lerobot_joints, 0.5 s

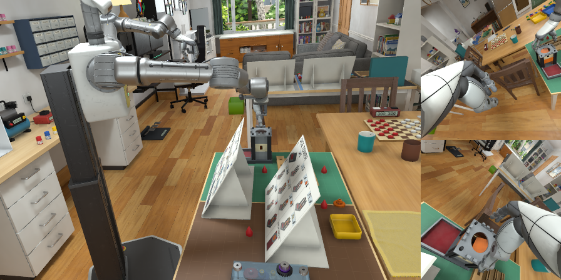R joints 80 33 -93 78 89 -31 -5, 737 2 211, 5 -4 -100, 41 91 -1, 104, tips 9 -10 133, 25 113 135, 7 113 135, -12 43 81. L joints 67 112 -61 140 79 -53 52, 500 398 488, 0 0 -100, -100 10 0, 12, tips 16 -37 134, 26 -65 136, 7 -65 135, -11 -44 71. Torso joints 862. Base. Camera 155 -1335 769, 21 89 -40, 96 -27 -8
{"right_j1.pos": 80.0, "right_j2.pos": 32.5, "right_j3.pos": -92.6, "right_j4.pos": 78.5, "right_j5.pos": 88.8, "right_j6.pos": -31.1, "right_j7.pos": -4.5, "right_grip.pos": 100, "right_thumb_x.pos": 8.8, "right_thumb_y.pos": -9.9, "right_thumb_z.pos": 132.8, "right_index_x.pos": 25.5, "right_index_y.pos": 112.6, "right_index_z.pos": 134.7, "right_middle_x.pos": 6.6, "right_middle_y.pos": 113.2, "right_middle_z.pos": 134.9, "right_ring_x.pos": -12.2, "right_ring_y.pos": 43.3, "right_ring_z.pos": 81.4, "left_j1.pos": 67.1, "left_j2.pos": 112.1, "left_j3.pos": -61.4, "left_j4.pos": 140.3, "left_j5.pos": 78.7, "left_j6.pos": -53.2, "left_j7.pos": 51.8, "left_grip.pos": 12, "left_thumb_x.pos": 16.2, "left_thumb_y.pos": -36.5, "left_thumb_z.pos": 134.1, "left_index_x.pos": 25.9, "left_index_y.pos": -65.1, "left_index_z.pos": 135.5, "left_middle_x.pos": 7.0, "left_middle_y.pos": -64.8, "left_middle_z.pos": 135.3, "left_ring_x.pos": -10.6, "left_ring_y.pos": -43.6, "left_ring_z.pos": 71.1, "t1.pos": 862.3, "forward.pos": 0.0, "left.pos": 0.0, "turn_left.pos": 0.0}

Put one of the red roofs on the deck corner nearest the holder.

{"right_j1.pos": 79.3, "right_j2.pos": 35.4, "right_j3.pos": -92.1, "right_j4.pos": 81.0, "right_j5.pos": 89.6, "right_j6.pos": -31.7, "right_j7.pos": -6.2, "right_grip.pos": 87, "right_thumb_x.pos": 10.8, "right_thumb_y.pos": 0.2, "right_thumb_z.pos": 133.8, "right_index_x.pos": 25.5, "right_index_y.pos": 103.6, "right_index_z.pos": 135.7, "right_middle_x.pos": 6.6, "right_middle_y.pos": 105.0, "right_middle_z.pos": 135.0, "right_ring_x.pos": -10.3, "right_ring_y.pos": 43.2, "right_ring_z.pos": 71.8, "left_j1.pos": 67.2, "left_j2.pos": 112.0, "left_j3.pos": -61.3, "left_j4.pos": 140.4, "left_j5.pos": 78.7, "left_j6.pos": -53.3, "left_j7.pos": 51.9, "left_grip.pos": 12, "left_thumb_x.pos": 16.3, "left_thumb_y.pos": -36.5, "left_thumb_z.pos": 134.2, "left_index_x.pos": 25.9, "left_index_y.pos": -65.2, "left_index_z.pos": 135.5, "left_middle_x.pos": 7.0, "left_middle_y.pos": -64.4, "left_middle_z.pos": 135.3, "left_ring_x.pos": -10.6, "left_ring_y.pos": -43.8, "left_ring_z.pos": 70.8, "t1.pos": 862.3, "forward.pos": -0.1, "left.pos": 0.0, "turn_left.pos": 0.0}
